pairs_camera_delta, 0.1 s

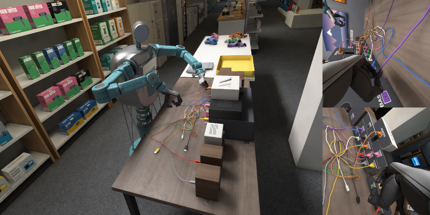R 78 3 1125, 15 95 26, 98 -17 6, 9, tips 17 30 106, 18 64 108, 7 44 75. L 398 -160 1600, 68 71 19, 32 -53 79, 2, tips 17 -34 106, 18 -57 108, 7 -46 62. Base. Camera 830, -12 -84 -52

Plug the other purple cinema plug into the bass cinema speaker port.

R: thumb thumb_x=+0 thumb_y=+0 thumb_z=+0 index index_x=-1 index_y=+0 index_z=+0 middle middle_x=+0 middle_y=+0 middle_z=+0 | L: position x=-1 y=+0 z=-1 grip=-2 thumb thumb_x=+2 thumb_y=-12 thumb_z=-7 index index_x=+3 index_y=+13 index_z=-9 middle middle_x=+0 middle_y=+0 middle_z=+0 | base forward=+0 left=+0 turn_left=+0.0
